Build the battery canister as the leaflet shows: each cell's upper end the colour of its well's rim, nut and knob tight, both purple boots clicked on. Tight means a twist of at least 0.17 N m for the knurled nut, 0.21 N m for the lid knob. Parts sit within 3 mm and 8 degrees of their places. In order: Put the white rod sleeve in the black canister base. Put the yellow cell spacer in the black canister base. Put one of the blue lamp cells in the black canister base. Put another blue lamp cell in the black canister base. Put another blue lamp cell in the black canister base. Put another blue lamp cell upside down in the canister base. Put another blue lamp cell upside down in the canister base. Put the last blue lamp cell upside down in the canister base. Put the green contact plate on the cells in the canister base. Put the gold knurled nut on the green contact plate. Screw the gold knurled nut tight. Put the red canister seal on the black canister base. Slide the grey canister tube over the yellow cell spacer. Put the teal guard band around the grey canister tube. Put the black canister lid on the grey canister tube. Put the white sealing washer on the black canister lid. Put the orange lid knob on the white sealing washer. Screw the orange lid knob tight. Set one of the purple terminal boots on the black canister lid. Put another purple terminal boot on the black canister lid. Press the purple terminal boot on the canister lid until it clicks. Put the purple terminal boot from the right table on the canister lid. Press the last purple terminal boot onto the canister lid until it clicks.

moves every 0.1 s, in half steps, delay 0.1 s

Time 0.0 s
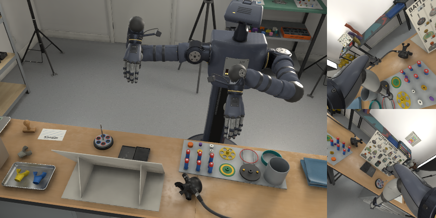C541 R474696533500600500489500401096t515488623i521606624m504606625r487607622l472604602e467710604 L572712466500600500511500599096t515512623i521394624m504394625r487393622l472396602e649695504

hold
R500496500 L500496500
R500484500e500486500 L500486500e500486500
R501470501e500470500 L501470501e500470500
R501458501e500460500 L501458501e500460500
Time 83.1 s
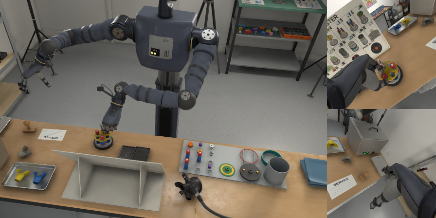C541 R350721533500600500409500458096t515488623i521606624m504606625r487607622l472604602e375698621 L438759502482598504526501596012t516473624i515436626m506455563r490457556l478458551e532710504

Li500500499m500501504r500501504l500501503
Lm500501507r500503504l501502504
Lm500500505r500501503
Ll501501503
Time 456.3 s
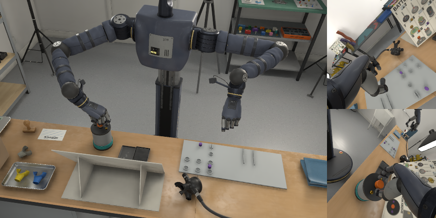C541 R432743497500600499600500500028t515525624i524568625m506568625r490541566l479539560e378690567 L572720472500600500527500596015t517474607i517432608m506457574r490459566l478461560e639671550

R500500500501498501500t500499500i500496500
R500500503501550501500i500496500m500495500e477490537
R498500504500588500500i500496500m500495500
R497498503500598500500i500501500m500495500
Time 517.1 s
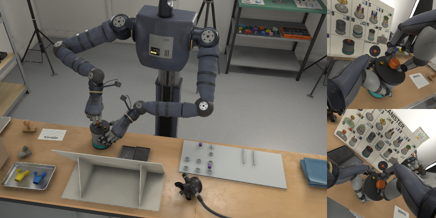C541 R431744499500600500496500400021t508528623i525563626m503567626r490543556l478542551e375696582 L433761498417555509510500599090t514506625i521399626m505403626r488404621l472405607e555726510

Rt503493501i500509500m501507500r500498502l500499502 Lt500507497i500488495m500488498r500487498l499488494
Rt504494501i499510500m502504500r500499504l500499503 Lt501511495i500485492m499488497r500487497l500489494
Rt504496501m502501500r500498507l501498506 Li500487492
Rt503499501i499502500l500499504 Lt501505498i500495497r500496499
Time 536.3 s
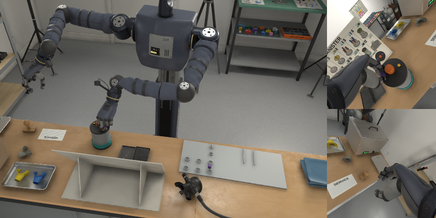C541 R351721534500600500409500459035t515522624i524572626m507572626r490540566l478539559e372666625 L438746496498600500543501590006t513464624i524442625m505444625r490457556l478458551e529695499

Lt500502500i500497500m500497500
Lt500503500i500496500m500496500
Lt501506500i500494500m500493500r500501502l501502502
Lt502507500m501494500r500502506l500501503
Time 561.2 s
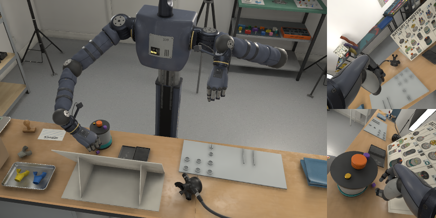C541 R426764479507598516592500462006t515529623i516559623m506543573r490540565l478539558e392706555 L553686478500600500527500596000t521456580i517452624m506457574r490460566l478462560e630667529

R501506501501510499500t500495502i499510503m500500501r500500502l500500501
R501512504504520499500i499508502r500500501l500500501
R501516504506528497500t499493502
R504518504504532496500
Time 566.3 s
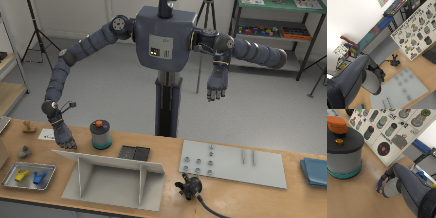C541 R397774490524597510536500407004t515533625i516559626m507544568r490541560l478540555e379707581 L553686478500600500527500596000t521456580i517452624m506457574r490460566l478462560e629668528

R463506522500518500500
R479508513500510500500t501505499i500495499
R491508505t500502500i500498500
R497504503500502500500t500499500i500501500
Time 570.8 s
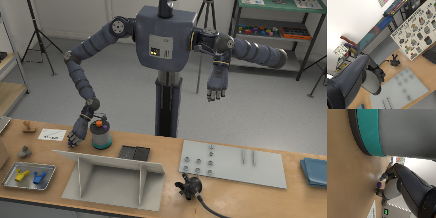C541 R392776494426563477528499404014t515526625i515567625m507543574r490540566l478539560e382717594 L553686478500600500527500596000t521456580i517452624m506457574r490460566l478462560e629668528

hold
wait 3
R500502500t500505500i500496500
Rt500506500i500495500
Ri500495500
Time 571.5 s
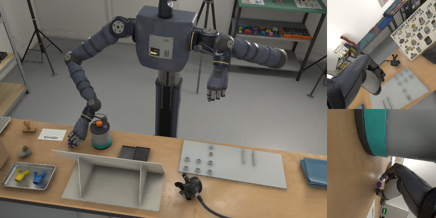C541 R392776495425562478528500404013t515527625i515567625m507543574r490540566l478539560e382717594 L553686478500600500527500596000t521456580i517452624m506457574r490460566l478462560e629668528

Rt500505500i500495500
Rt500505500i501495500
Rt500505500i501494500
Rt501503499i501496499
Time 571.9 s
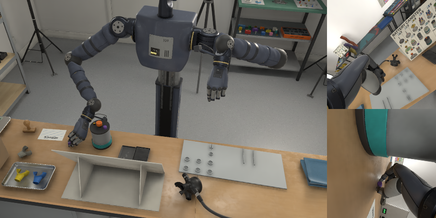C541 R392776495425562478528500404004t515533625i515561626m507543574r490540566l478539560e382717594 L553686478500600500527500596000t521456580i517452624m506457574r490460566l478462560e629668528

Rt501506498i501494498m500500498r500501498l501500497
Rm500500497r500500497
Rt501509498i501492498m500500497
Rm500500497r500500497l500500497
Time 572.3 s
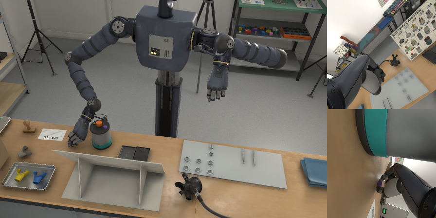C541 R392776495425562477528500404003t515533625i516560626m507543572r490540564l479539558e382717594 L553686478500600500527500596000t521456580i517452624m506457574r490460566l478462560e629668528

hold
Rm500500497r500500497
Rt500507498i501493498m500500497r499501498l500501499
hold
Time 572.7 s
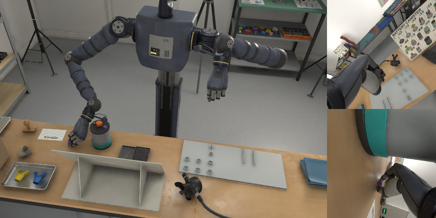C541 R392776495425562477528500404003t515534625i516560626m507543569r491540560l479539555e382717594 L553686478500600500527500596000t521456580i517452624m506457574r490460566l478462560e629668528

hold
R499494499502502493500m500500501r500501500
R497490500505502485500
R496488498508500476500
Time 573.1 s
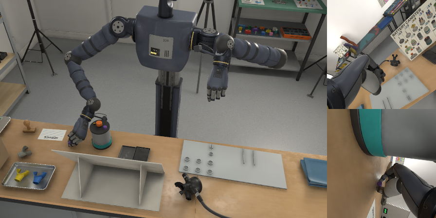C541 R392776495427565479528500404003t515534625i516560626m507543568r490541560l478540554e382717594 L553686478500600500527500596000t521456580i517452624m506457574r490460566l478462560e629668528

R495490497509500471500
R495492497509500465500
R494496500511500464500
R494496500511500464500
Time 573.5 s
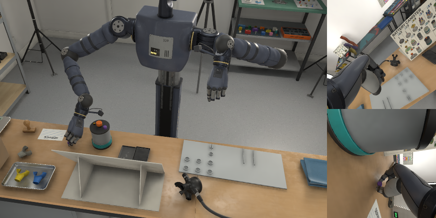C541 R391775495444581484528500404003t515534625i516560626m507543568r490542560l478540554e378711594 L553686478500600500527500596000t521456580i517452624m506457574r490460566l478462560e629668528

R493496498511500464500
R493496498512500465500
R496498498511500464500
R494498500511500464500
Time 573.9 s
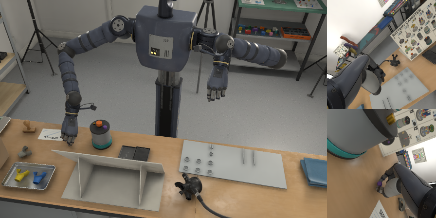C541 R391774494468594491528500404003t515534625i516560626m507543568r490542560l478540554e375704594 L553686478500600500527500596000t521456580i517452624m506457574r490460566l478462560e629668528

R493498498511500464500
R493500498511500464500t502507498r500500501
R493500498509500465500
R496500498511500464500
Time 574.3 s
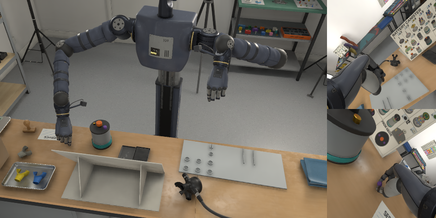C541 R390775494495600499528500404003t515534625i516560626m507543568r490541560l478540554e374700592 L553686478500600500527500596000t521456580i517452624m506457574r490460566l478462560e629668528

R496500498511500464500
R496502498511500464500
R494504500512500465500
R495502497511500464500
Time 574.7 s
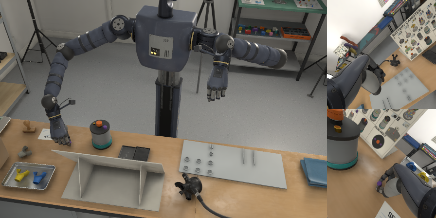C541 R390775494522597507528500404003t516534625i516560626m507543568r490541561l478540554e375703589 L553686478500600500527500596000t521456580i517452624m506457574r490460566l478462560e629668528

R495502497511500464500
R496504498510500467500
R496504498509500468500t500506498
R496506498507500475500
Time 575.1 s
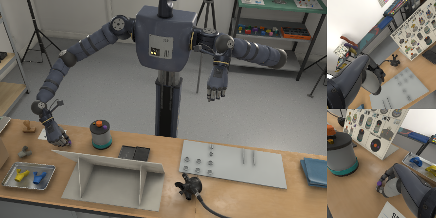C541 R390775494547587514528500404003t516534625i516560626m507543568r490541561l478540554e379708582 L553686478500600500527500596000t521456580i517452624m506457574r490460566l478462560e629668528

R497508500507500483500t500505499i501495499
R500504500503500492500t500502500i500498500
Rt500499500i500501500
Rt500498500i500502500
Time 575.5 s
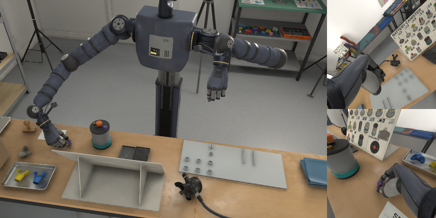C541 R390776494557581516528500404004t516533625i516561626m507543568r490541561l478540554e383711576 L553686478500600500527500596000t521456580i517452624m506457574r490460566l478462560e629668528

Rt500496500i500503500
Rt500495500i499505500
Rt499492500i499508499m500500502r500500502l500500502
Rt499492499i499509499m500499503r500499503
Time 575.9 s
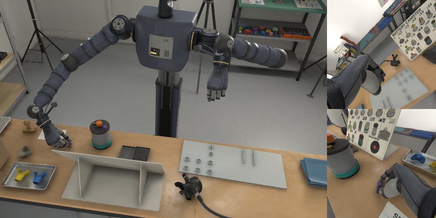C541 R390776494556581516528500404008t516530625i516563626m507544568r490541561l478540555e383711576 L553686478500600500527500596000t521456580i517452624m506457574r490460566l478462560e629668528

Rt498493499m500499503r500498503l500500503
Rm499500502r500499503
Rt499500500m499501503r500500503l501499503
Rt500507500i501496500m500501501r500501500l501499501
Rt500508500i501495500m500501498r500500497l501500498
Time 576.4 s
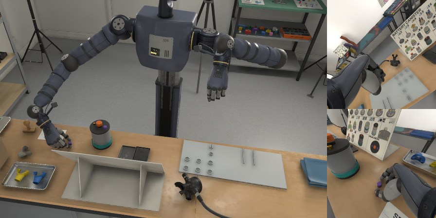C541 R390776494556581516528500404018t516523624i515570625m506543572r490540565l478540558e383711576 L553686478500600500527500596000t521456580i517452624m506457574r490460566l478462560e629668528

R500502500m500500497r500500497
Rt499504499i500497499m500500497r500500497
Rt498496501i499502501m500499503r500500502l500499502
Rt498494501i499502501r500500502
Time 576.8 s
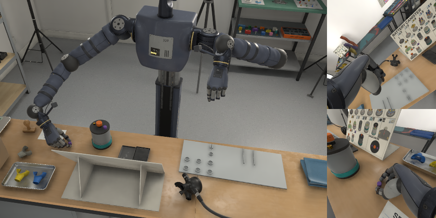C541 R390776494556581516528500404008t516531624i516565624m506544570r490540562l479540556e383711576 L553686478500600500527500596000t521456580i517452624m506457574r490460566l478462560e629668528

Rt498493501
Rt498494501i499502500m500501502r500500502l500500502
Rl500500501
hold
R499500501t497496500
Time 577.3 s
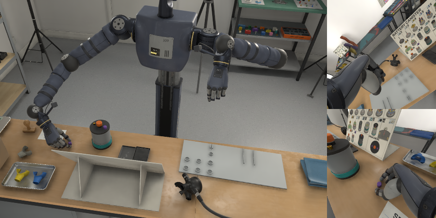C541 R390776494556581516528500404014t516526625i515568625m506543574r490540566l479539560e383711576 L553686478500600500527500596000t521456580i517452624m506457574r490460566l478462560e629668528

R499490501
R499478501500502500500
R501474501500508508500t500501500i500499500e476476530
R503478503499514517500t501503500
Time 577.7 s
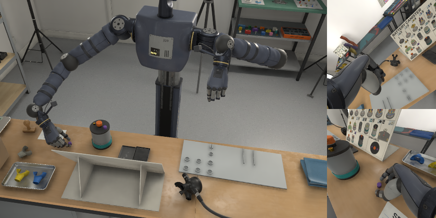C541 R390773494556581516527500404018t513522625i515569625m506544574r490540566l479539560e382710578 L553686478500600500527500596000t521456580i517452624m506457574r490460566l478462560e629668528

R504484504500518521500t502503500
R505488503500520524500
R505490503499522525500t501501500
R505490503499522525500
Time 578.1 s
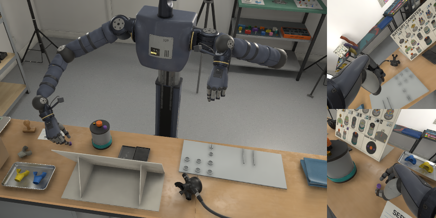C541 R390770494544589510514504401015t515525625i515568625m506544574r490540566l479539560e376703587 L553686478500600500527500596000t521456580i517452624m506457574r490460566l478462560e629668528

R505490503500522524500
R504488502500522524500
R505490503501520526500
R505490503500520527500
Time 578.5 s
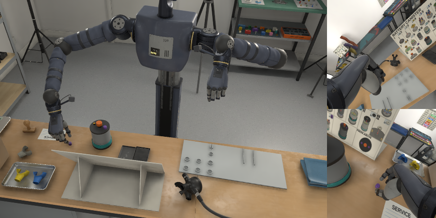C541 R390768495527596504497505400015t515525625i515568625m506544574r490540566l479539560e372696593 L553686478500600500527500596000t521456580i517452624m506457574r490460566l478462560e629668528

R506490500499522525500
R504490499500522524500
R503492500500518521500
R503494500499514517500
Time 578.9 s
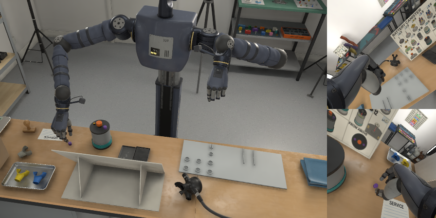C541 R391766495509600501480503402015t515525625i515568625m506544574r490540566l479539560e372695594 L553686478500600500527500596000t521456580i517452624m506457574r490460566l478462560e629668528

R500498500499508511500
R500500500
hold
hold
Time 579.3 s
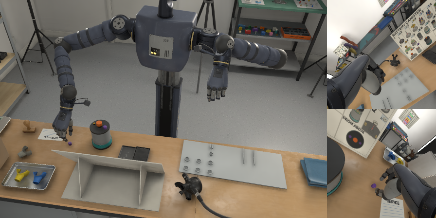C541 R391765495500600500474500404015t515525625i515568625m506544574r490540566l479539560e372696593 L553686478500600500527500596000t521456580i517452624m506457574r490460566l478462560e629668528

hold
Rt500496501i500505501m500500504
Rt500487502i500517502m499504520
Rt500473501i505526501m497525542
Rt500470498i505527499m499548544
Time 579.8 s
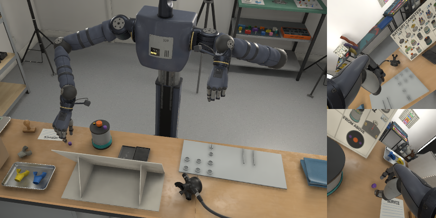C541 R391765495500600500474500404029t515518626i515579627m506544587r490540566l479539560e372696593 L553686478500600500527500596000t521456580i517452624m506457574r490460566l478462560e629668528

Rt501478497i506521497m499558529
Rt500486497i505512498m503540510
Ri504505498
Ri502502499m501506499
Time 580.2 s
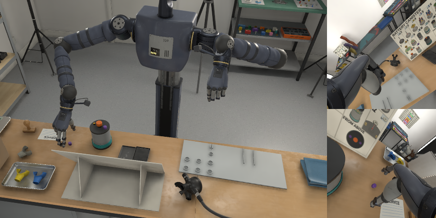C541 R391765495500600500474500404096t515489623i522604625m506603626r490540566l479539560e372696593 L553686478500600500527500596000t521456580i517452624m506457574r490460566l478462560e629668528

Rm500502499
Rt500504501i500492501m500497499
Rt500512501i500484501m500488500
Rt500516501i500485501m500488500
Rt500513500i500487500m500487500
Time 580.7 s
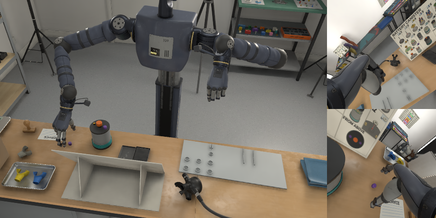C541 R391765495500600500474500404091t515493624i524597625m506601625r490540566l479539560e372696593 L553686478500600500527500596000t521456580i517452624m506457574r490460566l478462560e629668528

Rt500512500i500487500m500488500
Rt500514500i500488500m500488500
Rt500514500i500488500m500488500
Rt500511500i500488500m500488500
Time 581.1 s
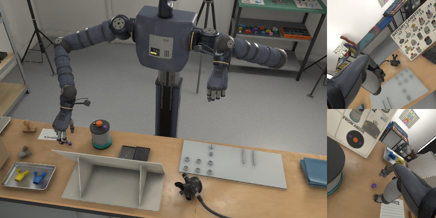C541 R391765495500600500474500404057t515510624i524580625m506585625r490540566l479539560e372696593 L553686478500600500527500596000t521456580i517452624m506457574r490460566l478462560e629668528

Rt500509500i500493500m500488500
Rt500509500i500495500m500489500
Rt500501500m500499500
Rt501504499i500495499m500499499r500500498l500501498
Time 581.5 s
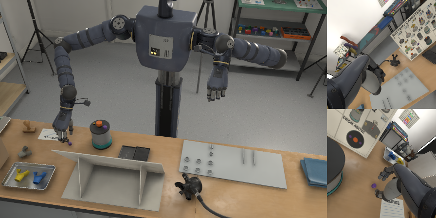C541 R391765495500600500474500404031t515523624i524569625m506570625r490540566l479539560e372696593 L553686478500600500527500596000t521456580i517452624m506457574r490460566l478462560e629668528

Rt500499500i500499500m500499500r499500500l501500500
Rt500505499i500499499m500496499r500500499l500500499
Rt500501501i500501501m500498501r500500501l500500501
Rt500502500i500499500m501500500
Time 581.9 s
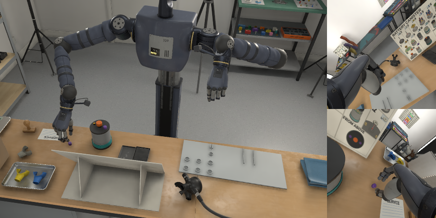C541 R391765495500600500474500404027t515525624i524566625m506568625r490540565l479539559e372696593 L553686478500600500527500596000t521456580i517452624m506457574r490460566l478462560e629668528

Rt500504499i500498500m500499500r500501498l500500498
Rt500501500i500501500m500499500r500500501l500500501
Rt500499500i500501500r500500501
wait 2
R500520500
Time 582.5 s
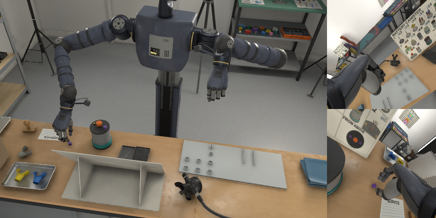C541 R391765495500600500474500404024t515527624i524566625m506567625r490540566l478539560e372696593 L553686478500600500527500596000t521456580i517452624m506457574r490460566l478462560e629668528

R500540500
R503544500
R501536499499500499500t500503500i500497500m500496500
R500524500t500504500i500496500m500495500
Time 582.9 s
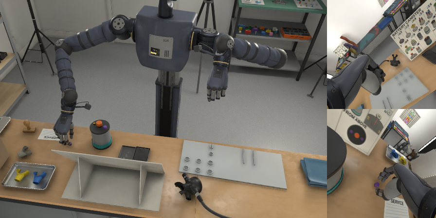C541 R391772495500600500474500404025t515527624i524566625m506567625r490540566l478539560e374699592 L553686478500600500527500596000t521456580i517452624m506457574r490460566l478462560e629668528

R500510500i500496500m500495500
R501504501t500504500i500496500m500495500
Ri500496500m500495500
Rt500503500i500496500m500495500
